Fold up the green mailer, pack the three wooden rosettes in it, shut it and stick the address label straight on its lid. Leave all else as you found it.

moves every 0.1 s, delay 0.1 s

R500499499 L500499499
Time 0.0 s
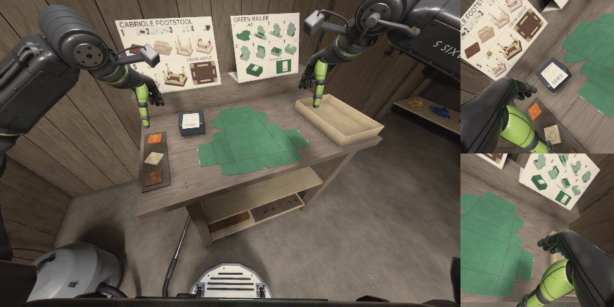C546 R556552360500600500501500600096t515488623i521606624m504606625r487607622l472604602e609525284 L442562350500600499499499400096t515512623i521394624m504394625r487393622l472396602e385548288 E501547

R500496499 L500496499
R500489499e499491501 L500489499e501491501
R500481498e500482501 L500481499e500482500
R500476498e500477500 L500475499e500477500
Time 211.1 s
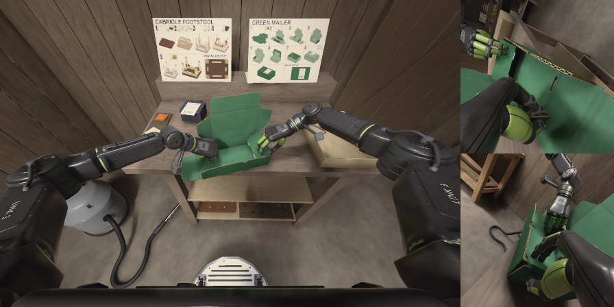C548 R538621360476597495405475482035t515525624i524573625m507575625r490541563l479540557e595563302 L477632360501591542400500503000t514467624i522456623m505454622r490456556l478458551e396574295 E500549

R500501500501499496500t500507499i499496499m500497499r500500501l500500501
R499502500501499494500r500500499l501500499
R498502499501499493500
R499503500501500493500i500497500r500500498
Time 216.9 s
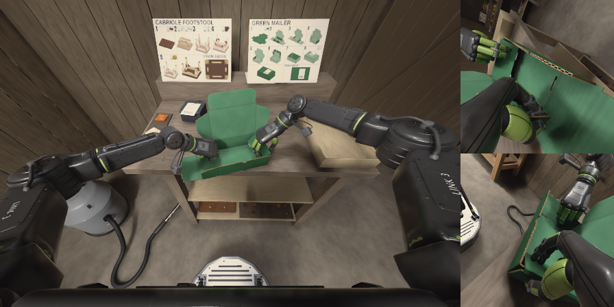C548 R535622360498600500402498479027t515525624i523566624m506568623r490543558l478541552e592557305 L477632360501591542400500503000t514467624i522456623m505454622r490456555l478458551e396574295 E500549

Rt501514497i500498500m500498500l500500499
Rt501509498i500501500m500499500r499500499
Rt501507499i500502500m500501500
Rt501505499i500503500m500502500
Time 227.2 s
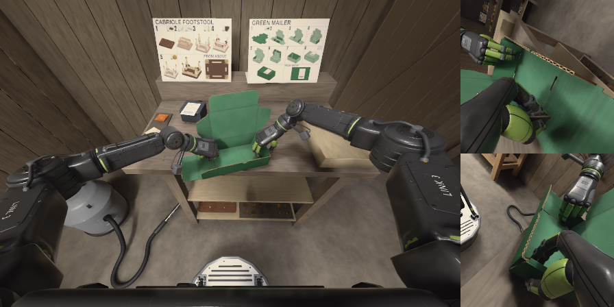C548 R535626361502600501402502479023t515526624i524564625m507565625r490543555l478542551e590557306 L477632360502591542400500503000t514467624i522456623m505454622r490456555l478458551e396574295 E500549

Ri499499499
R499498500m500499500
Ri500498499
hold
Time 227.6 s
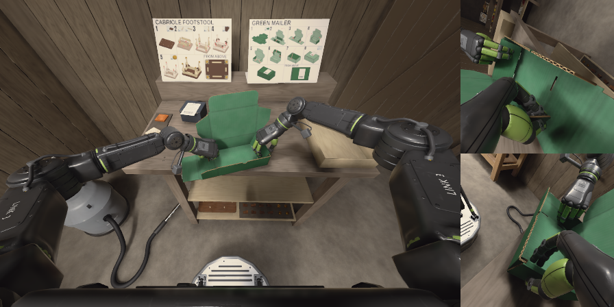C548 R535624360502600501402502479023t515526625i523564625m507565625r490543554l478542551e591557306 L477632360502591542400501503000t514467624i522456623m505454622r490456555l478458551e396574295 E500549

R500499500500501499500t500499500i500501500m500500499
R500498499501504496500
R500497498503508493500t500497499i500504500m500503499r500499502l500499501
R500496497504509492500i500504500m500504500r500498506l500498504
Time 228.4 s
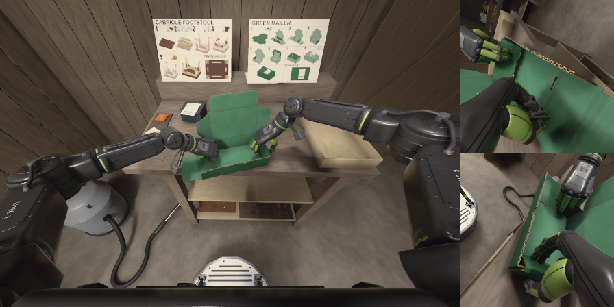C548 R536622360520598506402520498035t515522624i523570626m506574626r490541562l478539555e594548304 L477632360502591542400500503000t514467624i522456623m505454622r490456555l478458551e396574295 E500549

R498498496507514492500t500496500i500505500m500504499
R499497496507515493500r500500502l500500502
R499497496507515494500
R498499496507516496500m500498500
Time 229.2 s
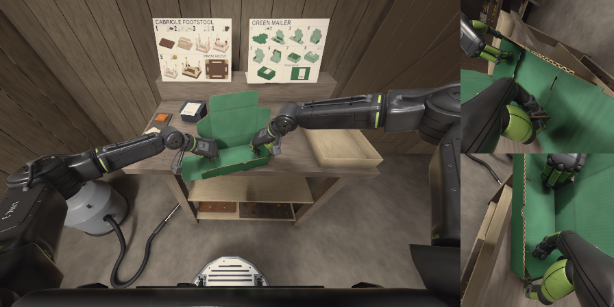C548 R536621357539592511416530546050t515515624i523578625m506581626r490541566l479539559e594536303 L477632360502591542400500503000t514467624i522456623m505454622r490456555l478458551e397574295 E500549

R498501497505513501500m500497499
R498501497505512501500
R497501497505512502500m500497499
R497501498505512502500
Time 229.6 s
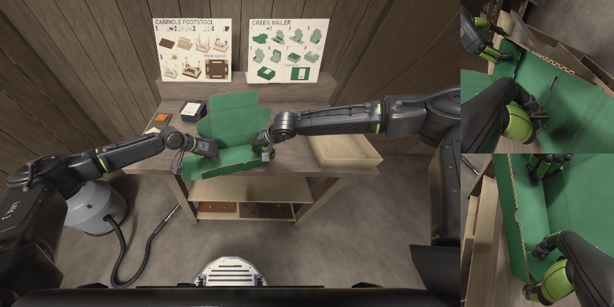C548 R535621355539591511427523564052t514513624i523579625m507580625r490541566l479539559e594537303 L477632360502591542400500503000t514467624i522456623m505454622r490456555l478458551e397574295 E500549

R497502498505512501500t501502500i500499500m500499500
R496502499505513501500t501506500i500497500m500498500r500500499l500500499
R496501499505514502500t501508500i500496500m499497500r500500497l501500497
R496501500505514503500t501508500m499496500
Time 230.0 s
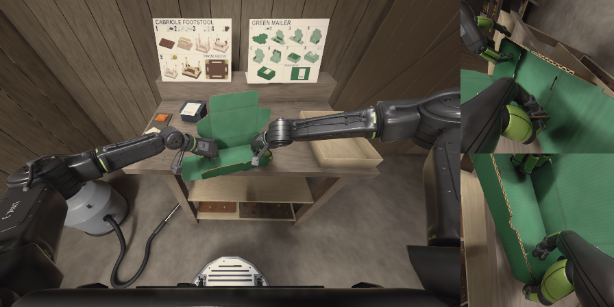C548 R533622355539591511440516578047t515516624i523577625m507579625r490541565l479539559e592539304 L477632360502591542400500503000t514467624i522456623m505454622r490456555l478458551e397574295 E500549

R496501500505513503500t500507499i500497499r499500497l501501497e494503504
R497501501503508502500t500507499i500497500m500495500r499500497l500500498
R499500502501503501500i500497500l500500498
R500500503500501501500t501506499i500497500m500496500r500501497l500500498
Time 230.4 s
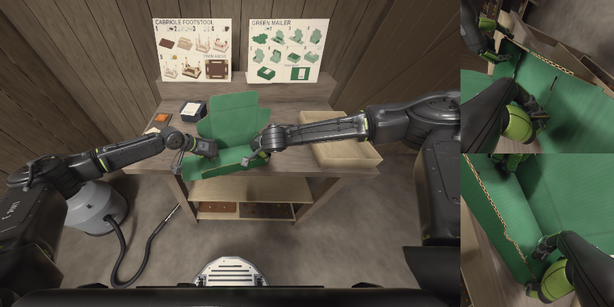C548 R532622355537592511452509587039t515521624i523573625m506575625r490541561l479539555e590540305 L477632360502591542400500503000t514467624i522456623m505454622r490456555l478458551e397574295 E500549

R500500503500501501500t501506499i500497499m500496499
R502499502500501501500r500501498l500501498
R504499502i500498500r500501498
R506499502500500501500l500501499
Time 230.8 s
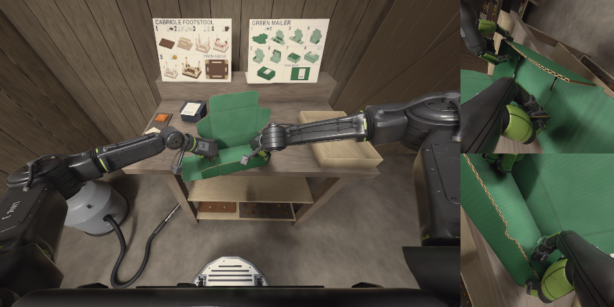C548 R532622356536593510453508588033t516523624i523569624m507573624r490542558l478540553e591541305 L477632360502591543400500503000t514467624i522456623m505454622r490456555l478458551e397574295 E500549

R506499502t500505499m499497500
R504499501t499504500i500499500 L498512497
hold
Rt499504500i500499500m500496500
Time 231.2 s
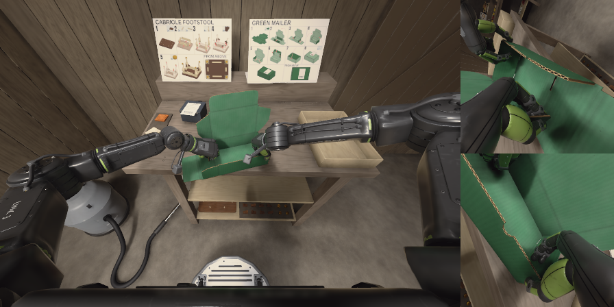C548 R534622356535593510453508588030t517526624i523568625m506572625r490542557l478541552e593541304 L477632360502591542400500503000t514467624i522456623m505454622r490456555l478458551e397574295 E500549

Ri500498500
Rt499504499m500496499
Ri500498500m499496499
R501500500499501500500t499502500i500500501m499497500r500500501
R502501500499501501500t499501500i500501500m499498500r500500502l501500501
R502503501499500502500t499500500m500499500r500499503l501499502
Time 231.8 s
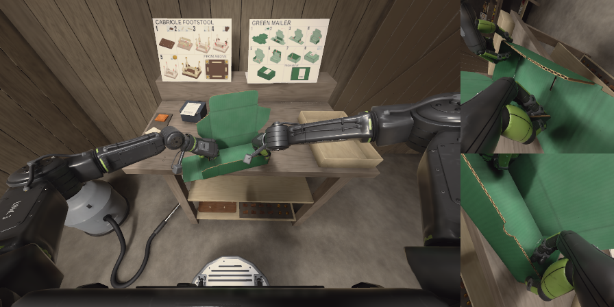C548 R534622356534593510453508588027t516526624i523566625m506570625r490542558l478541552e593541304 L477632360502591543400500503000t514467624i522456623m505454622r490456555l478458551e397574295 E500549

R502505500499500502500t499500500r500499503l501499503
R502505500500500502500t499500500i500501500r500499503l500499503
R501506500
R500507500r500500502l500500502
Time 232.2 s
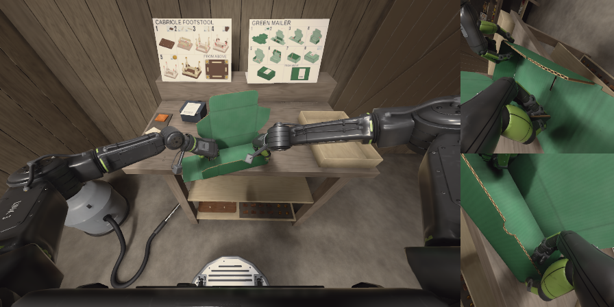C548 R534624357531594510453507588028t516526624i523567625m507569625r490541562l479539556e594543304 L477632360502590543400500503000t514467624i522456623m505454622r490456555l478458551e397574295 E500549

R500508500
R500507500r500500502
R500504500
Rt499500500l500500501
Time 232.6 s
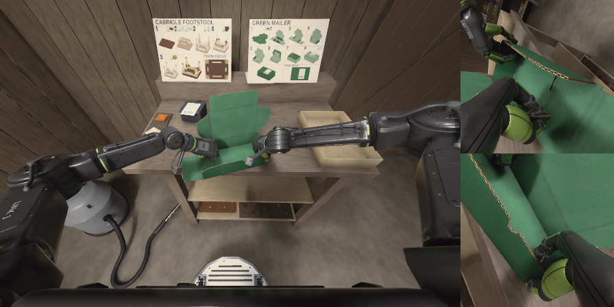C548 R534627357531594510453506588028t515525624i523567625m507569625r490541564l479540557e594544304 L477632360502590543400500503000t514467624i522456623m505454622r490456556l478458551e397574295 E500549

hold
hold
R503501501
R504499501
R504497501499501500500
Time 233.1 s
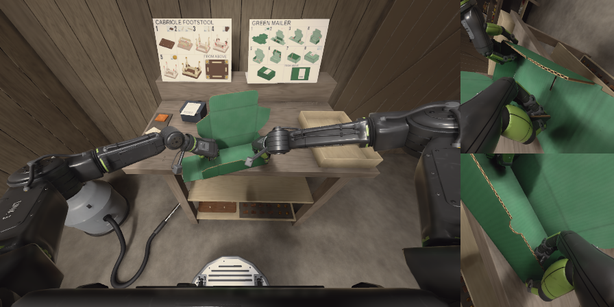C548 R534627356531594510452507588029t515525624i523567625m507570625r490541564l478540558e594544304 L478632360502590543400501503000t514467624i522456623m505454622r490456556l478458551e397574295 E500549

R504496501i500502500
R503496501t501500500
R502495501
hold
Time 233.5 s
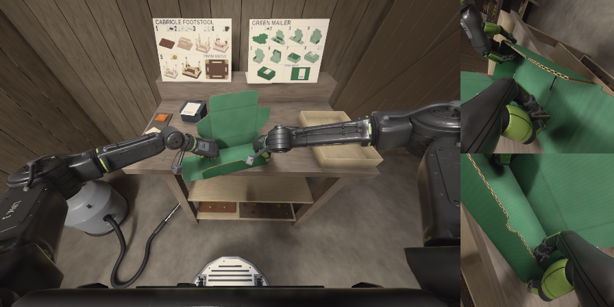C548 R535625357531594509453507588030t515525624i523569625m507570625r490541564l478540558e594543303 L477632360502591542400500503000t514467624i522456623m505454622r490456555l478458551e397574295 E500549

Rt500499500m499500500r500500502l501500501
hold
Rr500499502
hold
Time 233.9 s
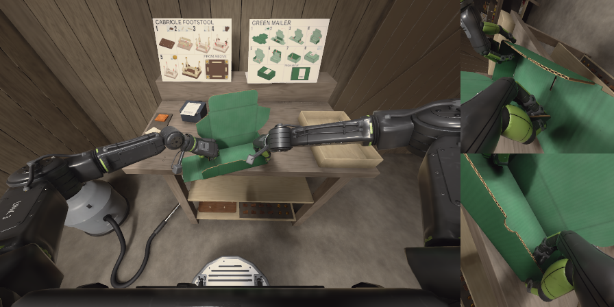C548 R535625357531595509453507588031t515524624i523569625m506570625r490540567l479539559e595543303 L477632360502591542400501503000t514467624i522456623m505454622r490456555l478458551e397574295 E500549

hold
Rm500499500
R502498501
R503498501
R503498501m499499500
hold
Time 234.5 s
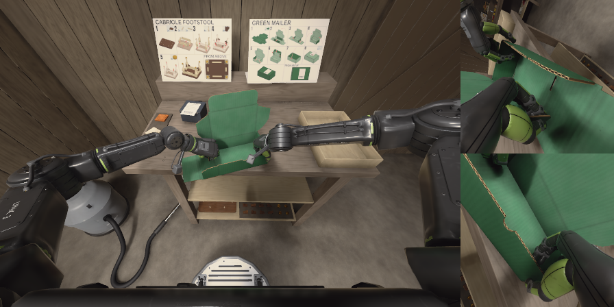C548 R535625357531595509453507588031t515524624i523569625m507570625r490540567l479539559e595543303 L477632360502591542400501503000t514467624i522456623m505454622r490456555l478458551e397574295 E500549

Rr499501500
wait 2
R502503501m499498499
R502506501
R502507500r500500499
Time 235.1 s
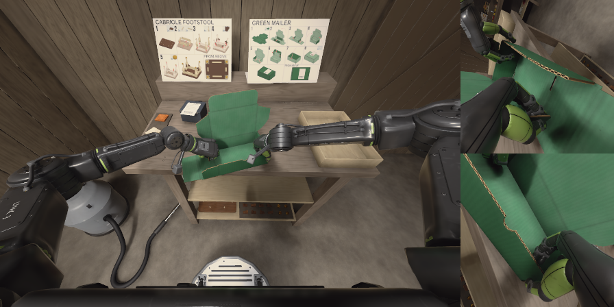C548 R535626357531595509453507588031t515524624i523569625m507570625r489540566l479540559e595544303 L478632360502590543400501503000t514467624i522456623m505454622r490456556l478458551e397574295 E500549

R502510500m498498500
R502512499r501500500e497503502
R502514499
Rm499500500
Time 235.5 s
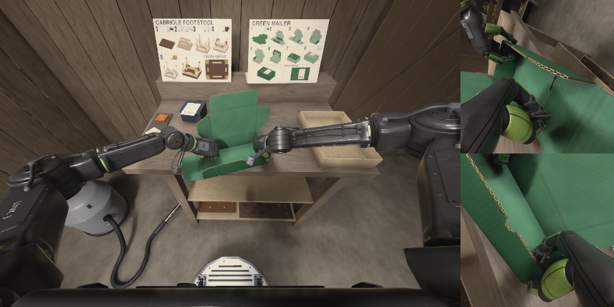C548 R535626358531594512452505588031t515523624i523569625m505568625r491540566l479540559e594544304 L478632360502590543400501503000t514467624i522456623m505454622r490456556l478458551e397574296 E500549

R504513498m500501501
Rt500502500m500502501r499501501
hold
Rm501503501
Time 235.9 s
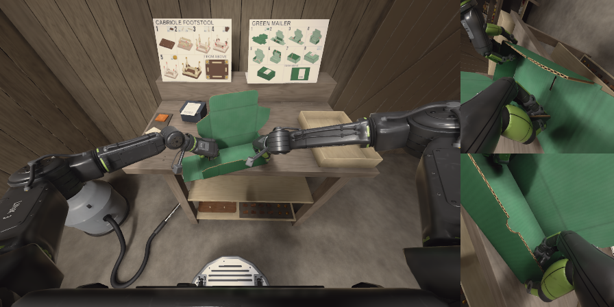C548 R535626358531594513453504588031t515523624i523569625m505568625r491540565l479540559e594544305 L478632361502590543400501503000t514467624i522456623m505454622r490456556l478458551e397574296 E500549

R503512498495500503500t500502500
R502511498494500507500
R501510498493501508500r499500501
R502507499494501508500t500502500m500499500r499500501
